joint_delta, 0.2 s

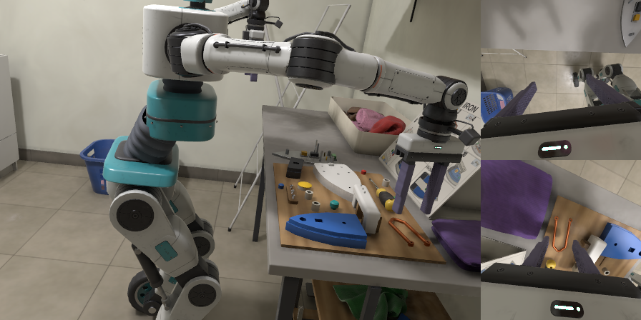R joints 100 51 -110 64 -79 81 -81, 552 -432 72, -1 0 -100, -100 -4 1, 60. L joints 111 85 -84 128 -71 109 -133, 300 355 211, 0 0 -100, 0 -100 0, 128. Torso joints 301. Base. Camera 24 -1151 451, 16 92 -36, 99 -14 10

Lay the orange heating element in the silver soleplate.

R487499500498498487499500 L500499500500500500501500 B500500500
